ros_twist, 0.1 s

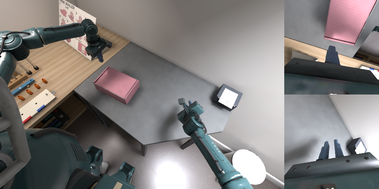R 544 -342 945, 78 11 -62, 58 -48 65, 18. L 596 216 989, 0 0 -100, -100 10 0, 0. Base. Camera 159 -250 1594, 46 21 -87, 41 -91 0

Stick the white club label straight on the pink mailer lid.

right_twist: {linear: {x: 0.091, y: -0.227, z: 0.006}, angular: {x: -0.55, y: -0.16, z: -0.03}}
right_gripper: {position: 0.018}
left_twist: {linear: {x: 0.000, y: 0.000, z: 0.000}, angular: {x: 0.00, y: 0.00, z: 0.00}}
left_gripper: {position: 0.000}
cmd_vel: {linear: {x: 0.000, y: 0.000}, angular: {z: 0.00}}
